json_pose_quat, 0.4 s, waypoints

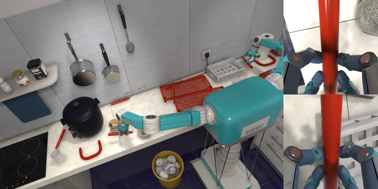R 492 -504 118, 2 29 -96, 86 48 17, 25, tips 0 -19 122, 20 0 123, 0 20 122, -19 0 122. L 310 744 103, 8 17 -98, 85 50 15, 24, tips 0 18 122, 20 0 122, 0 -20 122, -19 0 122. Base. Camera -585 718 1297, 70 -14 -70, -35 -92 -17
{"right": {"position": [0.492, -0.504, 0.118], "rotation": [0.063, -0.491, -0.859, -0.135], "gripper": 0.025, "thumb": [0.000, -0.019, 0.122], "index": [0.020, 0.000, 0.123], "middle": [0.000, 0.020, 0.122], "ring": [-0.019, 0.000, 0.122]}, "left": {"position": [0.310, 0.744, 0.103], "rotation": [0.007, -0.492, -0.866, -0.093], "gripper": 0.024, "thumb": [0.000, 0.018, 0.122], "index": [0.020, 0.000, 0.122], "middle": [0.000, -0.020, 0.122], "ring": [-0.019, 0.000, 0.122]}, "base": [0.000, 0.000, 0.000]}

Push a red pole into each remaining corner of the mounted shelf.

{"right": {"position": [0.465, -0.403, 0.173], "rotation": [0.192, -0.499, -0.790, -0.299], "gripper": 0.010, "thumb": [0.000, 0.010, 0.103], "index": [-0.019, 0.000, 0.092], "middle": [0.000, -0.018, 0.093], "ring": [0.017, 0.000, 0.094]}, "left": {"position": [0.333, 0.693, 0.143], "rotation": [-0.017, -0.624, -0.749, -0.220], "gripper": 0.010, "thumb": [0.000, -0.010, 0.103], "index": [-0.017, 0.000, 0.093], "middle": [0.000, 0.018, 0.093], "ring": [0.017, 0.000, 0.094]}}
